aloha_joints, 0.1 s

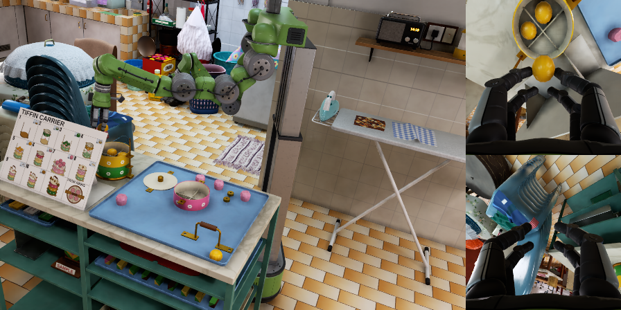R joints 9 14 -15 138 131 132 4, 517 -266 992, 52 -9 -85, -39 86 -33, 35, tips 18 -26 147, 18 25 146, -18 25 146, -18 -26 146. L joints 8 47 30 32 133 126 59, 708 296 1045, 14 6 -99, -38 93 0, 31, tips 18 23 146, 18 -24 147, -18 -16 145, -18 15 145. Torso joints 757. Base. Camera 255 1835 1761, -6 -89 -46, -99 1 11
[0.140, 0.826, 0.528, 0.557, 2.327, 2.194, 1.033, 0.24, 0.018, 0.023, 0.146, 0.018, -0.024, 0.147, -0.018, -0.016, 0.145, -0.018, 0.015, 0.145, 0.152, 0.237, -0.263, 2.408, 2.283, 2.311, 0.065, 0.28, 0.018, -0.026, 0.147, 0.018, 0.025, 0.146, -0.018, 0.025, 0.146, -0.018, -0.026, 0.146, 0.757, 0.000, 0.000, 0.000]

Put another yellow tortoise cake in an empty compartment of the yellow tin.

[0.140, 0.828, 0.509, 0.561, 2.340, 2.174, 1.046, 0.13, 0.018, 0.017, 0.145, 0.018, -0.015, 0.145, -0.018, -0.016, 0.145, -0.018, 0.015, 0.145, 0.151, 0.237, -0.263, 2.408, 2.283, 2.311, 0.065, 0.28, 0.018, -0.026, 0.147, 0.018, 0.026, 0.146, -0.018, 0.026, 0.146, -0.018, -0.026, 0.146, 0.757, 0.000, 0.000, 0.000]
